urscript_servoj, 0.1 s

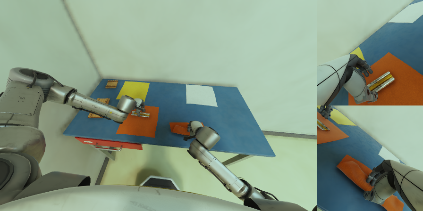R joints 3 29 -45 131 -8 -87 52, 449 -163 159, 2 -1 -100, 100 2 2, 23, tips 15 31 134, 25 70 136, 6 70 135, -11 71 131. L joints 68 58 -108 120 15 -58 108, 572 186 180, -1 0 -100, -100 7 1, 53, tips 13 -16 134, 25 -86 136, 7 -85 136, -12 -86 132. Torso joints 851. Base. Head 6 50. Camera 130 9 797, 64 7 -77, 11 -99 0
servoj([0.0468, 0.5061, -0.7878, 2.2855, -0.1337, -1.5180, 0.8993]) # right
rq_move(198) # right
set_thumb([0.015, 0.031, 0.134]) # right
set_index([0.025, 0.070, 0.136]) # right
set_middle([0.006, 0.070, 0.135]) # right
set_ring([-0.011, 0.071, 0.131]) # right
servoj([1.1850, 1.0162, -1.8830, 2.0944, 0.2575, -1.0170, 1.8793]) # left
rq_move(125) # left
set_thumb([0.013, -0.016, 0.134]) # left
set_index([0.025, -0.086, 0.136]) # left
set_middle([0.007, -0.085, 0.136]) # left
set_ring([-0.012, -0.086, 0.132]) # left
set_torso([0.851])
set_base([0.000, 0.000, 0.0000])
set_head([0.1055, 0.8737])

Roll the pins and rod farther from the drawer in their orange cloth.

servoj([0.0401, 0.4994, -0.7913, 2.2779, -0.1526, -1.5148, 0.9094]) # right
rq_move(205) # right
set_thumb([0.015, 0.033, 0.134]) # right
set_index([0.025, 0.069, 0.136]) # right
set_ring([-0.011, 0.069, 0.131]) # right
servoj([1.1654, 0.9990, -1.8841, 2.0698, 0.2393, -1.0112, 1.8869]) # left
set_thumb([0.013, -0.017, 0.134]) # left
set_index([0.025, -0.085, 0.136]) # left
set_torso([0.849])
set_head([0.1072, 0.8739])
